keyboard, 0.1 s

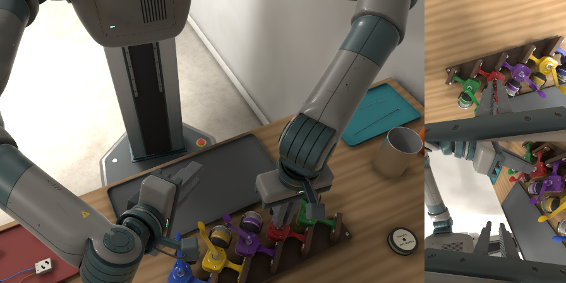R -32 617 391, 38 47 80, -21 89 -41, 20. L 146 728 356, 0 100 0, -95 0 -31, 9. Camera 825, 0 80 61, 100 0 0

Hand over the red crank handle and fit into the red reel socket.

L> f3 x9
